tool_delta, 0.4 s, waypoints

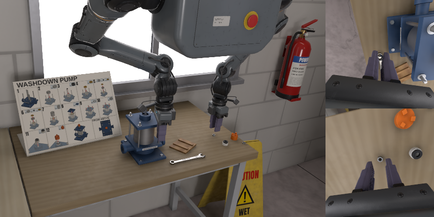R 315 743 1422, 0 100 0, 48 0 -88, 28. L 48 651 1136, 0 100 0, -20 0 98, 12. Base. Camera 1570, 4 42 91, 100 -9 0

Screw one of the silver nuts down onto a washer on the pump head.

R500500499 L494540448500501425498 B500500500
